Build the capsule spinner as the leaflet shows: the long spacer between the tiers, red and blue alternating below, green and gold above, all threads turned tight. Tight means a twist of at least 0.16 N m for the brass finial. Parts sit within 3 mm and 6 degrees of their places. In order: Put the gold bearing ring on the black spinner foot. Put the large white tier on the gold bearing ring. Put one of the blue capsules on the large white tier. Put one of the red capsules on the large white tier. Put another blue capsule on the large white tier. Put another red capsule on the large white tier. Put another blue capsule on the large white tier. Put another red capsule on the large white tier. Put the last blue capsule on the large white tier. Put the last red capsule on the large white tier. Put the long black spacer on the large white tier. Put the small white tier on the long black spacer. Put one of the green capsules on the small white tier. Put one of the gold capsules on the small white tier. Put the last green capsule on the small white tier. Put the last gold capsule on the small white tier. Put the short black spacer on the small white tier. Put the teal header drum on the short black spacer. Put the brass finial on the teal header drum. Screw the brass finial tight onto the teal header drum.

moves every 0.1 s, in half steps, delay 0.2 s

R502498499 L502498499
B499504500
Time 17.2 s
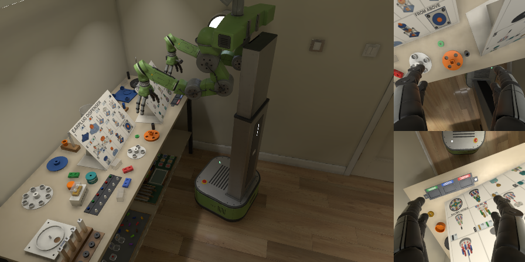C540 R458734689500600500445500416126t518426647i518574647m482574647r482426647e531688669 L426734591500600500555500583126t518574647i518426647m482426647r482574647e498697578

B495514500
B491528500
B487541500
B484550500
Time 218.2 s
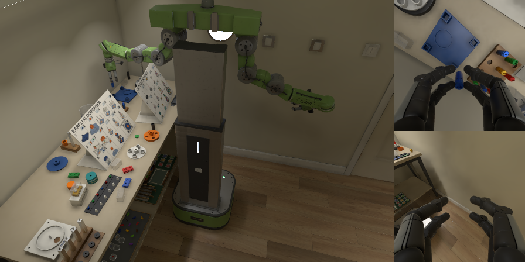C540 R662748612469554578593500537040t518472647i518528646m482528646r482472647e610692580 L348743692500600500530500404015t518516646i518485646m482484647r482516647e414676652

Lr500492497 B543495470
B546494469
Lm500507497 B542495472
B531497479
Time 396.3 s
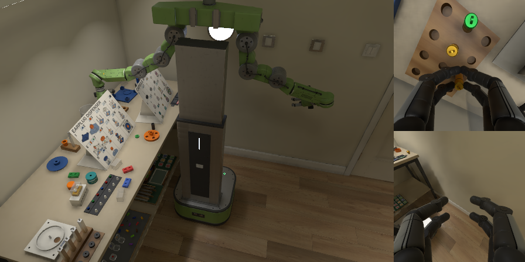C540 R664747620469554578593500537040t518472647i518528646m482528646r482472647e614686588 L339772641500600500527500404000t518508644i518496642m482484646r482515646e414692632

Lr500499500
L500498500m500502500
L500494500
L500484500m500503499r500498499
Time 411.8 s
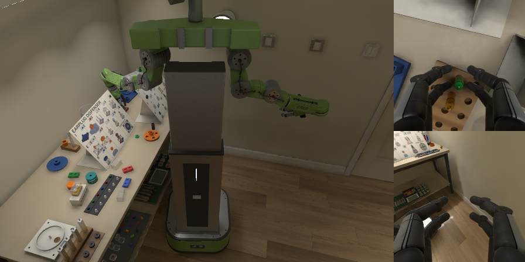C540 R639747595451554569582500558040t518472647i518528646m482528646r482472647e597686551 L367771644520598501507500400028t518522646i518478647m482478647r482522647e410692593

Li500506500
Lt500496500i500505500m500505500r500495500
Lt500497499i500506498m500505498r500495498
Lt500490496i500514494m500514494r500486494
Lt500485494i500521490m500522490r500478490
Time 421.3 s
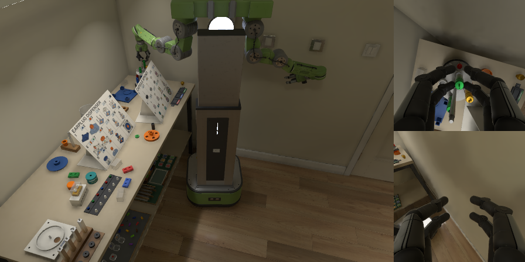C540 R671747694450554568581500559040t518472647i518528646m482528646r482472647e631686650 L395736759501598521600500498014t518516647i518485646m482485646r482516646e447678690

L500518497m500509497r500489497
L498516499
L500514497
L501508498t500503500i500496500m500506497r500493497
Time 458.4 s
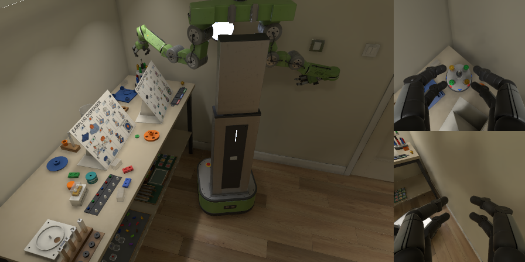C540 R688747688444554563575500567040t518472647i518528646m482528646r482472647e652685640 L395709740474581553590500544059t518538647i518463647m482463647r482537647e468680659

Lm500498500e499494501
hold
hold
B499501503
B496505511
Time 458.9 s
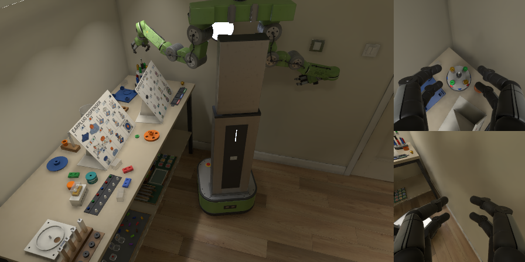C540 R688747688444554563575500567040t518472647i518528646m482528646r482472647e652685640 L395706740474581553590500544067t518542647i518458647m482458647r482541647e467678660

B491510523
B486516536
B481521549
B476525559
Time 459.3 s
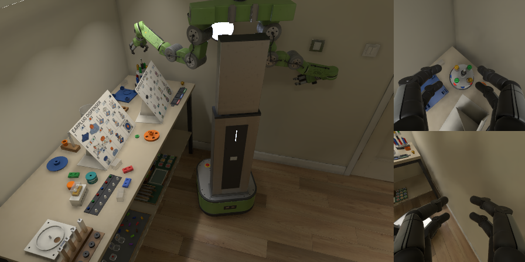C540 R683748692441554560571500570040t518472647i518528646m482528646r482472647e647685642 L388706731472581551588501547067t518542647i518458647m482458647r482541647e461678651

L494500492 B472528567
B470530573
B468532578
B467533581
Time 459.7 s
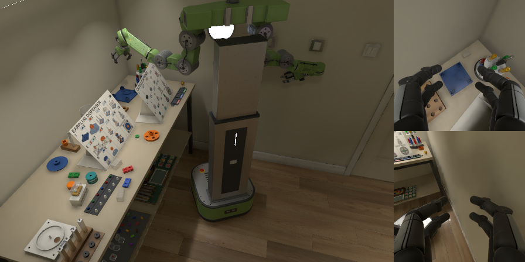C540 R656747700432554549558500581040t518472647i518528646m482528646r482472647e629685646 L359706687464581546578500562067t518542647i518458647m482458647r482541647e445678620

B467533581
B467532580
B469531575
B472529569
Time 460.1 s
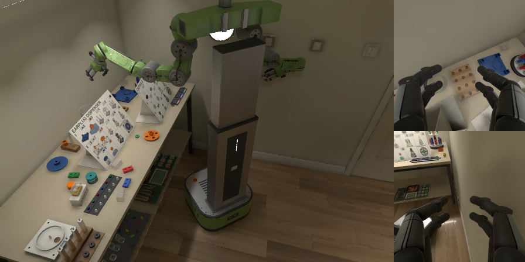C540 R622747706422554532538500593040t518472647i518528646m482528646r482472647e608685647 L335706625454581536562500578067t518542647i518458647m482458647r482541647e434678579

B476525560
B480521551
B484516540
B489512528
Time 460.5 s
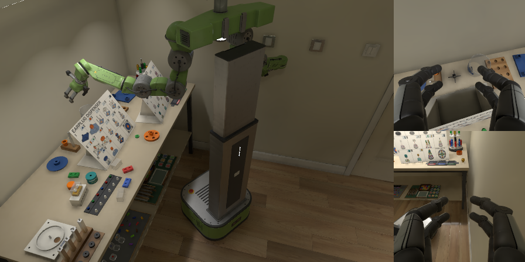C540 R592746703417554517520500598040t518472647i518528646m482528646r482472647e591685644 L326706569448581527546500589067t518542647i518458647m482458647r482541647e433678546

B494506514
hold
hold
hold
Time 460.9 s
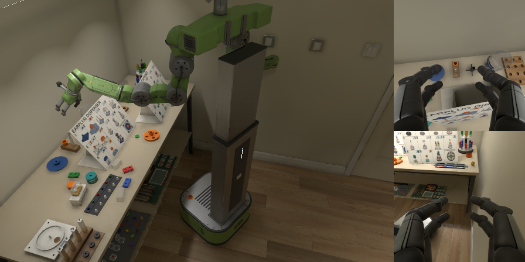C540 R582746701416554511513500599040t518472647i518528646m482528646r482472647e586685642 L326706549446581524540500592067t518542647i518458647m482458647r482541647e433678536

hold
hold
hold
hold
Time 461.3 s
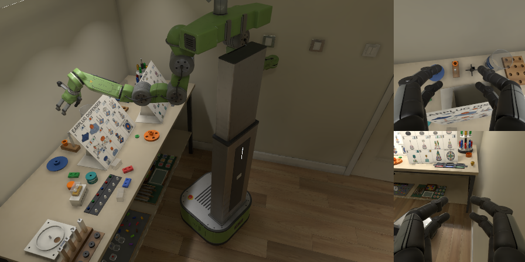C540 R582747702416554511513500599040t518472647i518528646m482528646r482472647e586685642 L326706551446581523540500592067t518542647i518458647m482458647r482541647e433678537

hold
hold
L504498498
L510498481500496500500
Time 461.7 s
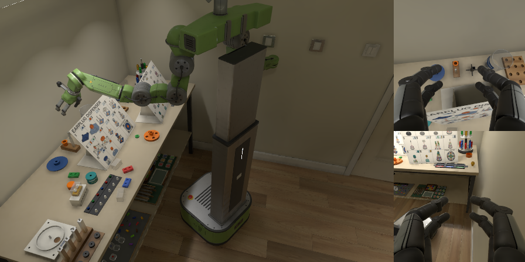C540 R582747702416554511513500599040t518472647i518528646m482528646r482472647e586685642 L326706550446581523540500592067t518542647i518458647m482458647r482541647e433678537

L521500460500490500500
L533502433500484500500
L545502412500480500500
L550502402500478498500
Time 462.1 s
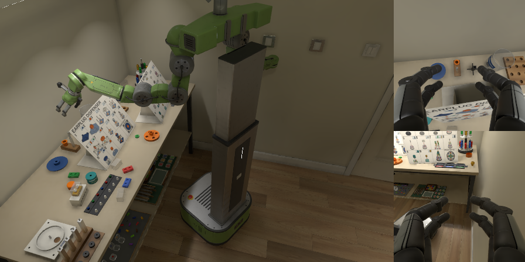C540 R582747702416554511513500599040t518472647i518528646m482528646r482472647e586685642 L329706545445581521536500593067t518542647i518458647m482458647r482541647e437680535

L552504401500476498500
L552504401500476498500
L550504402500476498500
L550502400500476498500
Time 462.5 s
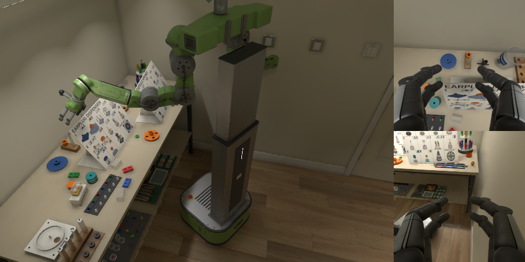C540 R583747702416554511513500599040t518472647i518528646m482528646r482472647e586685642 L339707525443581512520500598067t518542647i518458647m482458647r482541647e447683530

L550506400500476498500
L545522410500474500500
L538542427500470500500
L530570447500468498500
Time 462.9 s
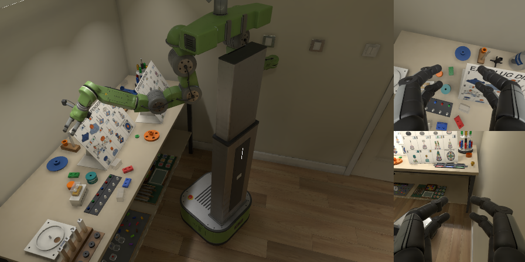C540 R583747702416554511513500599040t518472647i518528646m482528646r482472647e586685642 L349708505442581503503499600067t518542647i518458647m482458647r482541647e454685526

Re500498500 L521592464500464498500e527542512
L516606473498462498500
L514608477498462498500
L514606477500464500500
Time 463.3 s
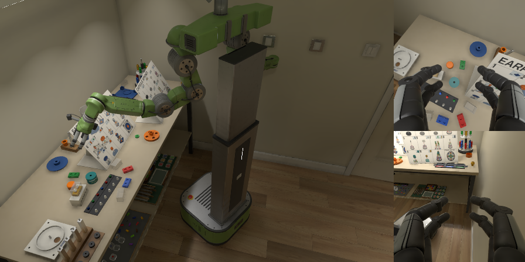C540 R583747702416554511513500599040t518472647i518528646m482528646r482472647e586685642 L355723494444582489480499598067t518542647i518458647m482458647r482542647e460693528

L516608477500464500500
L516608475498462500500
L512606477498462498500
L499594488500464500500
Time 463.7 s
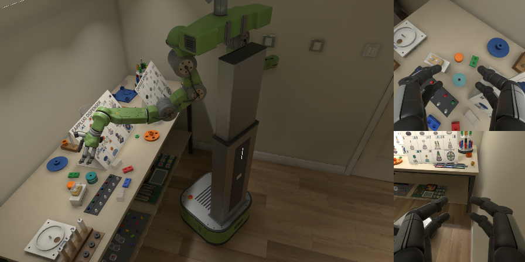C540 R583747702416554511513500599040t518472647i518528646m482528646r482472647e586685643 L358745489449583475455499589067t518542647i518458647m482458647r482542647e462699530

L486580499500466500500
L475554510500472500500
L471528516498482500500
L479512514500492500500
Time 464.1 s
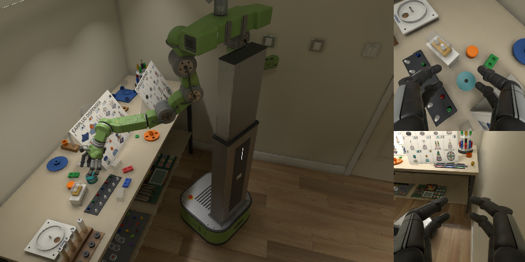C540 R583747702416554511513500599040t518472647i518528646m482528646r482472647e586685643 L358764487458583463434500575067t518542647i518458647m482458647r482542647e456701530

L490504505
L498500500
hold
hold
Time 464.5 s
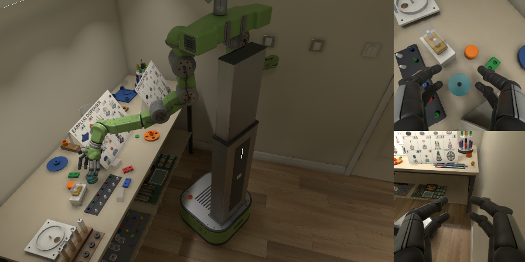C540 R582747702416554511513500599040t518472647i518528646m482528646r482472647e586685643 L354766489460583461430500571067t518542647i518458647m482458647r482542647e453701530

hold
L500506500e498488500
L500514500e496490500
Re500496500 L500524500e494500500
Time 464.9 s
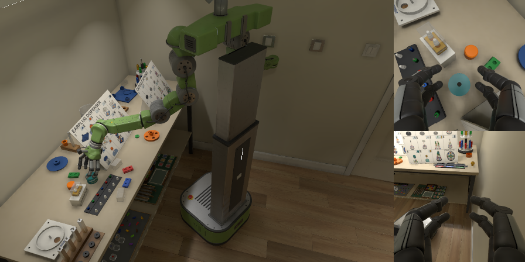C540 R583747702416554511513500599040t518472647i518528646m482528646r482472647e586685643 L354766489460583461430500571067t518542647i518458647m482458647r482542647e453700530

L502536500
L500534498
L500530498
L500520498
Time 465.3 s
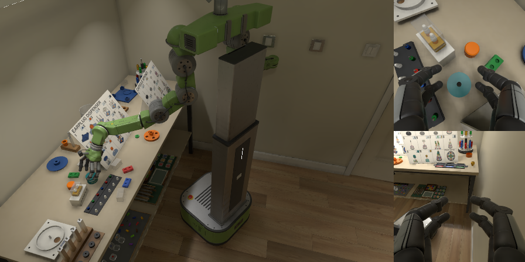C540 R583747702416554511513500599040t518472647i518528646m482528646r482472647e587684643 L354772489460583461430500571067t518542647i518458647m482458647r482542647e451701530

L500510498
L502506500
hold
hold
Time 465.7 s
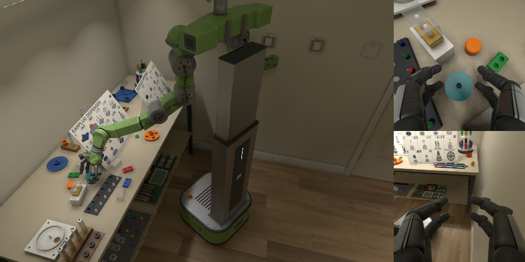C540 R582747702416554511513500599040t518472647i518528646m482528646r482472647e587684643 L354776489460583461430500571067t518542647i518458647m482458647r482542647e451701530

Lt500497500i500503500m500503500r500497500
Lt500495500i500505500m500508500r500495500
Lm500505500
Lt500495500i500505500m500505500r500495500
Lt500495500i500505500m500505500r500495500
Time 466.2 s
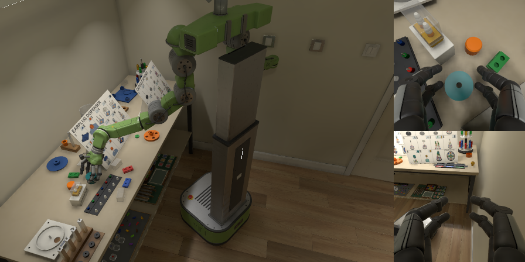C540 R583747702416554511513500599040t518472647i518528646m482528646r482472647e587684643 L354776489460583461430500571061t518539647i518461647m482462647r482539647e451701530

Lt500499500i500501500m500501500r500499500
Lt500492498i500512498m500512498r500489498
Lt500485496i500522495m500522494r500478495
Lt500481495i500527492m500528492r500472492
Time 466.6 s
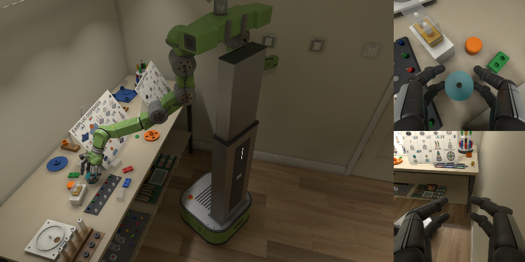C540 R583747702416554511513500599040t518472647i518528646m482528646r482472647e587684643 L354776489460583461430500571053t518535647i518465647m482465647r482535647e451701530

Lt500504501i500494501m500501500r500499500
Li500485504
Lr500499501
hold
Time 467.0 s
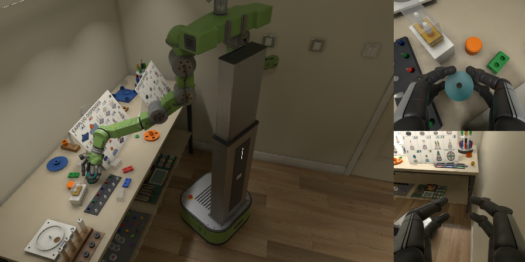C540 R582747702416554511513500599040t518472647i518528646m482528646r482472647e587684643 L354776489460583461430500571026t518524645i518481644m482467647r482534646e451701530

Lr500497500
Lm500503500r500496500
hold
Lr500495500
Lm500504499r500495499
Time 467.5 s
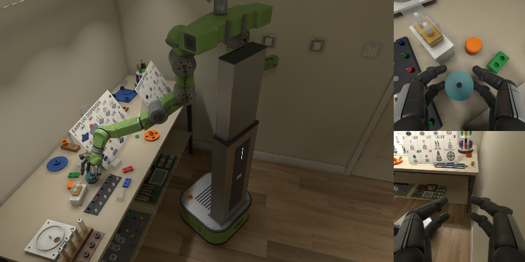C540 R583747702416554511513500599040t518472647i518528646m482528646r482472647e587684643 L354776489460583461430500571047t518532646i518468647m482466647r482533647e451701530

hold
Lm500505499r500495499
hold
L502494498498498500500m500506499r500495499
L504486498
L510470495500502500500m500507499
L519456490500506500500r500494499
L539440481500510500500m500507499
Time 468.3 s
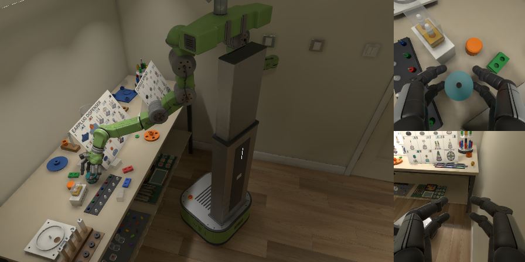C540 R582747702416554511513500599040t518472647i518528646m482528646r482472647e587684643 L355774489460583460429500571047t518532646i518468647m482466647r482533647e452701530

L558432473500512500500m500507499
L570426468500514500500m500508499
L568426470500518500500
L551424484500522500500r500493499
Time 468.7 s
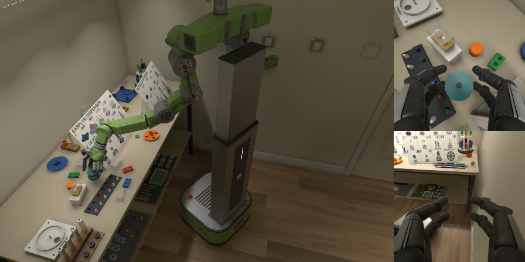C540 R582747702416554511513500599040t518472647i518528646m482528646r482472647e586684643 L363762485457583463435500576047t518532646i518468647m482466647r482533647e465700531

L528422502500526498500m500508499
L500418526500532498500r500493498
L478416544500538498500r500492498
L466416551500542498500m500509499
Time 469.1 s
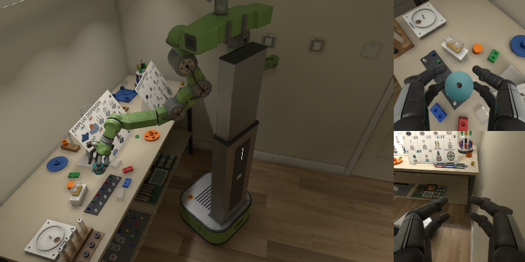C540 R583747702416554511513500599040t518472647i518528646m482528646r482472647e587684643 L372745484452582471449500586047t518532646i518468647m482467647r482533647e473697533

L464414553500542500500
L466414555502542500500
L466412555502542500500r500492499
L466412555502542498500m500510498
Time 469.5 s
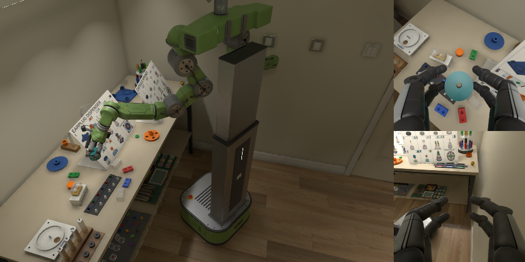C540 R583747702416554511513500599040t518472647i518528646m482528646r482472647e587684643 L366728495445582485475501597047t518532646i518468647m482467647r482533646e469692532

L466412555502542498500r500491499
L466414555502542500500
L468418553502540500500
L473434542500532500500r500490499
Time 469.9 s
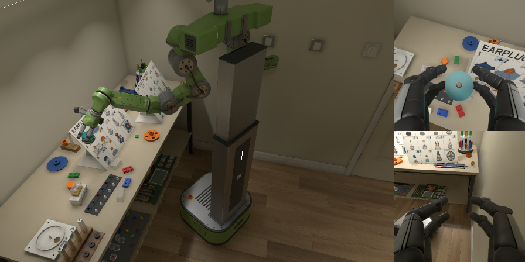C540 R583747702416554511513500599040t518472647i518528646m482528646r482472647e587684643 L359710507444583502504501600047t518532646i518468647m482467647r482534647e461684529

L482452528500522500500m500510498
L493476513
L498490502502504500500r500489498
hold
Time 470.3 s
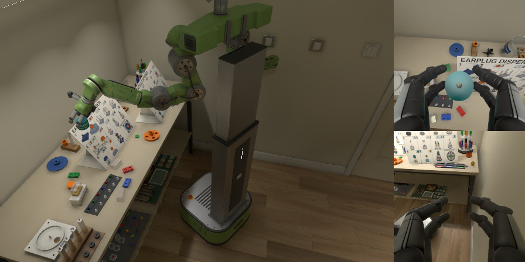C540 R582747702416554511513500599040t518472647i518528646m482528646r482472647e587684643 L355698515446583512524501597047t518532646i518468647m482467647r482534647e455678528

hold
hold
Lm500511497r500489498 B500500499
Lr500488498 B504497491
B511493477
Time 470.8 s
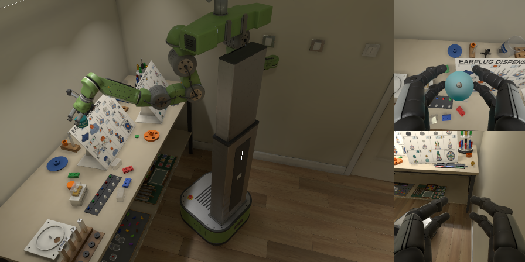C540 R583747702416554511513500599040t518472647i518528646m482528646r482472647e587684643 L354697516446583514525500597047t518532646i518468647m482467647r482533647e455678528

B520487460
Lm500511498 B526483446
B530479435
Lr500487497 B532477430
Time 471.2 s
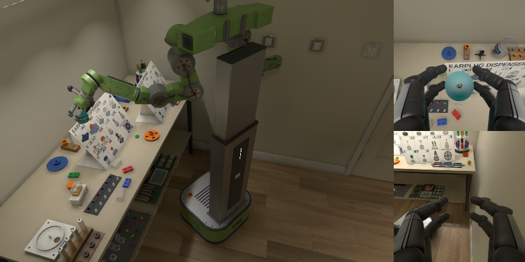C540 R593746702418554518521499598040t518472647i518528646m482528646r482472647e593684645 L350698535447583519532500595047t518532646i518468647m482467646r482533647e451678544

B533477429
B531479433
Lm500512498 B527482442
B521485455
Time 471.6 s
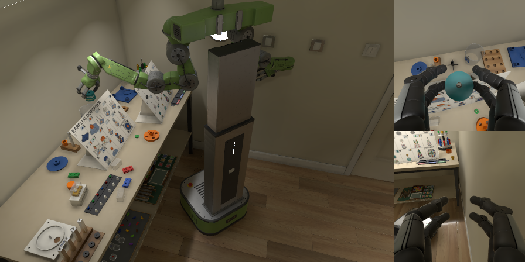C540 R618747706423554534540500592040t518472647i518528646m482528646r482472647e607684647 L347698590452583528551501586047t518532646i518468647m482467646r482533647e447678577

B513491471
B506496486
Lm500513498 B506499488
B513498476
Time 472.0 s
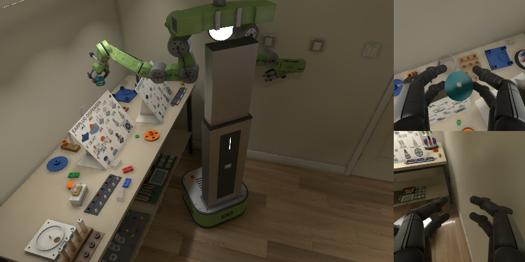C540 R633747704427554542550500586040t518472647i518528646m482528646r482472647e614684647 L351697621455583533560501580047t518532646i518468647m482467646r482533646e448678593

Lr500487498 B523496458
B531494444
Lm500514498 B537493435
B539492429
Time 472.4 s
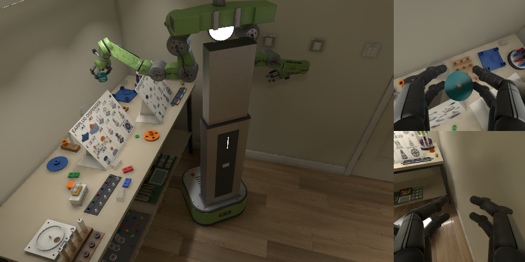C540 R640746699431553549557499582040t518472647i518528646m482528646r482472647e618684647 L352697639458583538567500574047t518532646i518468647m482467647r482533646e447678610

Lr500487497 B539491429
Lm500514497 B536492434
B531494443
B523495456
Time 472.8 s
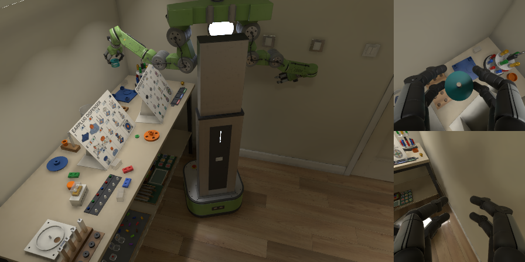C540 R658747694442554561573500569040t518472647i518528646m482528646r482472647e625684645 L363698694466583544580501560047t518532646i518468647m482467647r482533647e450678642

Lm500515497r500486497 B514497473
hold
hold
Lm500515496
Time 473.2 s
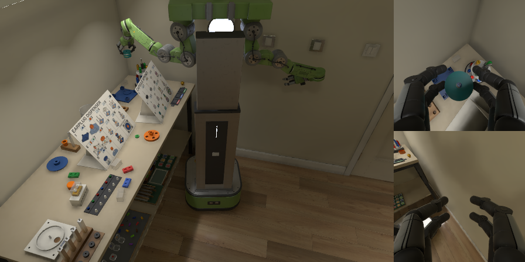C540 R668747688449554567580500560040t518472647i518528646m482528646r482472647e628684643 L375697719471583548586501551047t518532646i518468647m482467647r482533647e454678656

hold
L500500503
hold
hold
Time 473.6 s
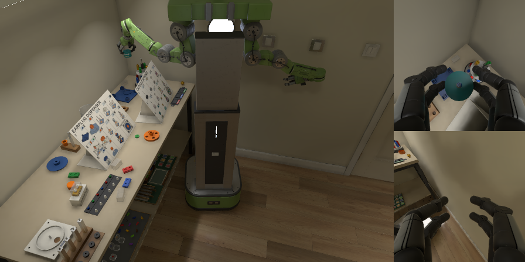C540 R667747687449554567580500560040t518472647i518528646m482528646r482472647e628684643 L374697718471583548586500551047t518532646i518468647m482467647r482533647e453678656

hold
Lm500516497
hold
Lr500485497
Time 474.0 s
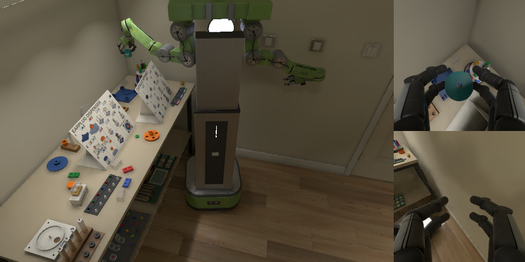C540 R667747688449554567580500561040t518472647i518528646m482528646r482472647e628684643 L374697719471583548586500551047t518532646i518468647m482467646r482533647e454678656

hold
Lm500516496
L500500500
L508504506500504500500
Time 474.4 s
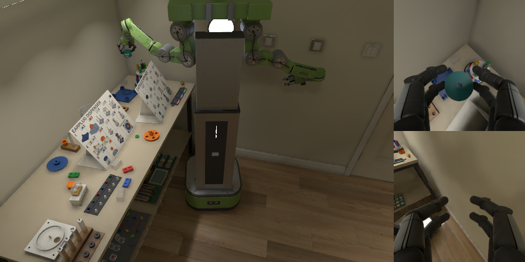C540 R667747687449554567580500560040t518472647i518528646m482528646r482472647e628684643 L374697718471583548586500551047t518532646i518468647m482467647r482533647e454678656

Re500498500 L517512517500510500500e500518506
L533526535500518500500
L549538554500528500500
L559544563501532498500m500517497
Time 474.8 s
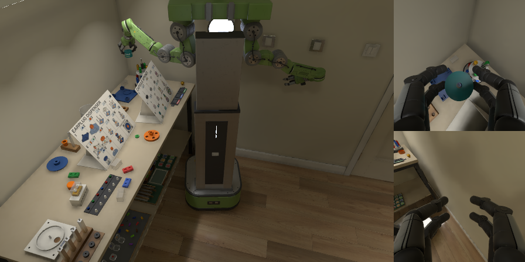C540 R667747687449554567580500560040t518472647i518528646m482528646r482472647e628684643 L377699721473583549588501547047t518532646i518468647m482467646r482533647e454681657

L561546564501532498500
L552536554501528498500
L537526536500522500500m500517496r500484496
L520514520
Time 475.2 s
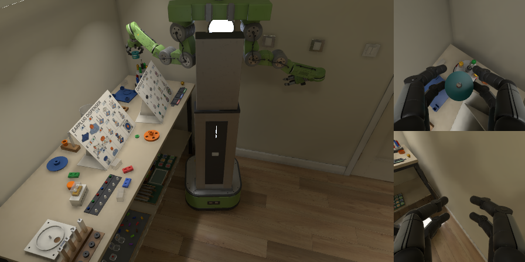C540 R667747687449554567580500560040t518472647i518528646m482528646r482472647e628684643 L389708734485583554597500526047t518532646i518468647m482467647r482533647e457684659

L509508508501504498500
hold
hold
hold
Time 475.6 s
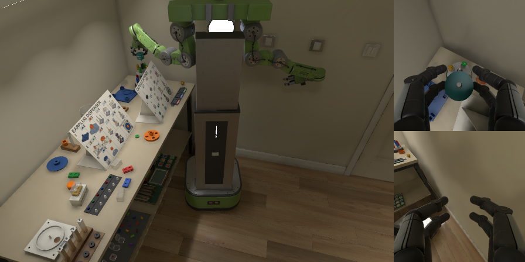C540 R667747688449554567580500561040t518472647i518528646m482528646r482472647e628684643 L393711739490583555598500519047t518532646i518468647m482467647r482533647e457685660

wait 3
Lm500518495
Le504490495
L498500506r500483496
L495502519
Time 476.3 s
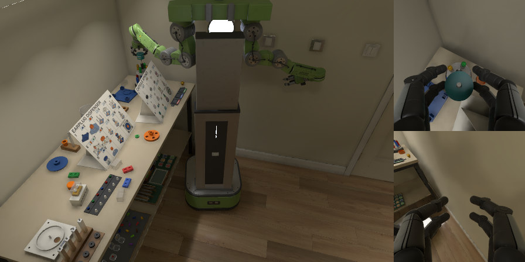C540 R667747687449554567580500560040t518472647i518528646m482528646r482472647e628684643 L393711739490583555598500519047t518532646i518468647m482468647r482533646e457684660

L493508533
L490506546
L489508541m500517496
L492508525r500482496
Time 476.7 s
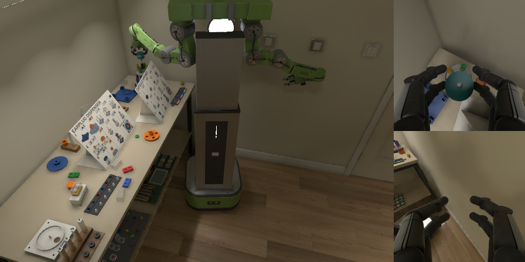C540 R667747687449554567580500560040t518472647i518528646m482528646r482472647e628684643 L392712744490583555598499519047t518532646i518468647m482468646r482533646e454683663

L498512509
L500516500
L500524497
L500538497r500481496
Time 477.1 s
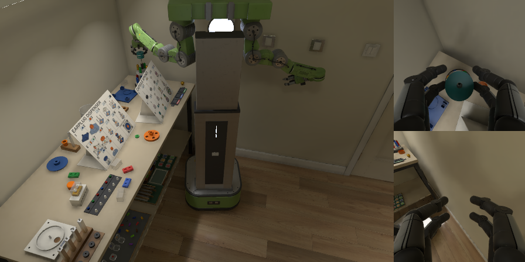C540 R667747688449554567580500561040t518472647i518528646m482528646r482472647e628684643 L391715749490583555598499519047t518532646i518468647m482468646r482533646e453683665

L498546499
L498546499
L500536497
L500522497t500501500i500499500m500516496
